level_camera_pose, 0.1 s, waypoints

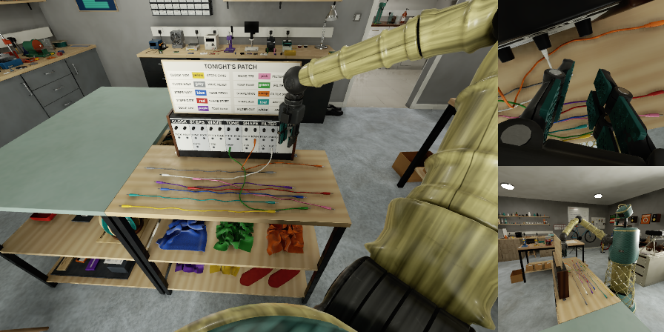R 152 464 708, -1 100 0, 80 1 -60, 28. Base. Head -37 40. Camera 623, 0 65 76, 100 0 0
R538616427499600500580501440028 B500500500 E500500

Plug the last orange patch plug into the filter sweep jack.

R540616427499600500576501435028
